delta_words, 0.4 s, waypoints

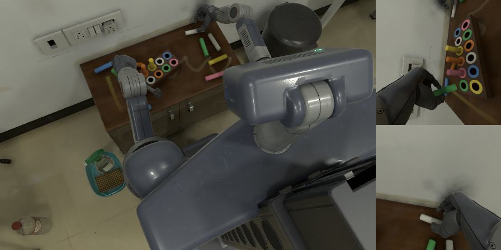R 81 1039 800, -48 86 -14, -27 0 96, 17, tips 15 24 124, 15 69 125, 6 44 74, -10 40 66, -22 39 59. L -209 967 520, -54 83 11, -17 1 -98, 5, tips 15 -33 124, 16 -61 125, 6 -45 63, -10 -42 57, -22 -41 51. Base. Camera 1479, 4 95 32, 100 -4 0

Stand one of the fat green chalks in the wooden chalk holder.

R right 0 tipaway 0 open 1t500501500i500500500m500500500r500500500 L right 13 near 4 tipaway 6 cw 28 tipleft 13 close 5t502491497i502508498r500499500l500500500
